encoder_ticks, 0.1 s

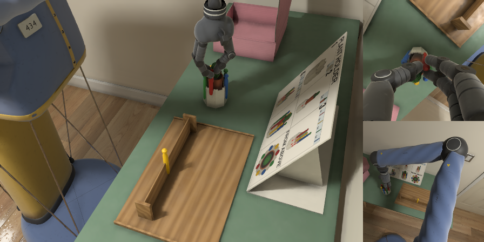R joints 120 9 -115 113 -61 21 -17, 620 98 154, -2 0 -100, -87 -49 2, 1, tips 0 -12 176, 15 12 178, -15 11 178. Torso joints 614. Camera 790 -773 806, -22 68 -70, 97 26 -5
3417,2154,745,3331,1352,2290,1856,1,0,-12,176,15,12,178,-15,11,178,614

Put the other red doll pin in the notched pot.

3409,2152,741,3331,1354,2281,1856,0,0,-11,176,15,10,177,-15,9,177,614
